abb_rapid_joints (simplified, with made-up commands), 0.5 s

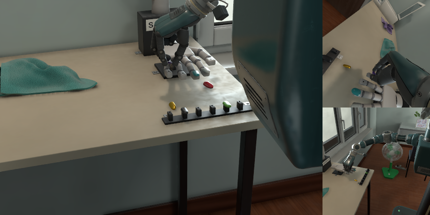R joints 83 16 -96 65 113 -44 -54, 637 100 95, 18 6 -98, 4 100 7, 5, tips 17 30 125, 18 54 126, 5 46 118, -9 33 67, -20 34 60. Torso joints 641. Base. Camera -444 301 534, 88 -15 -46, -17 -98 -2
MoveAbsJ [83.2,16.4,-96.1,65.2,112.6,-43.6,-54.1], v10, fine, tool0;
g_MoveTo 5.1;
Set_thumb [16.6,30.2,125.4];
Set_index [17.6,54.3,126.1];
Set_middle [4.6,46.3,117.8];
Set_ring [-9.4,33.1,67.5];
Set_little [-19.8,34.5,60.1];
Set_torso [641.1];
Set_base [0.0,0.0,0.0];

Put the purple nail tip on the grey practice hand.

MoveAbsJ [81.9,20.8,-98.8,74.8,105.6,-31.0,-59.9], v80, fine, tool0;
g_MoveTo 2.7;
Set_thumb [16.6,31.6,125.1];
Set_index [17.6,52.9,125.7];
Set_middle [4.4,46.3,117.6];
Set_ring [-9.7,33.5,67.1];
Set_little [-19.4,34.8,60.3];
Set_base [-0.1,0.1,0.0];
